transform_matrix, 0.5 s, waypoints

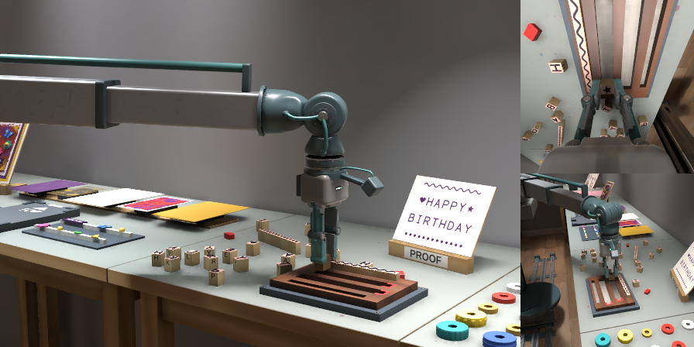R 491 -825 59, 0 0 -100, -100 0 0, 21. Base. Camera -551 -1499 381, 78 61 -15, 61 -79 0
matrix: -0.002 -1.000 0.004 0.491 -1.000 0.002 0.001 -0.825 -0.001 -0.004 -1.000 0.059; gripper: 0.021
base: 0.000 0.000 0.000

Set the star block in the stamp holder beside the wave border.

matrix: -0.003 -1.000 0.004 0.492 -1.000 0.003 0.001 -0.822 -0.001 -0.004 -1.000 0.046; gripper: 0.011
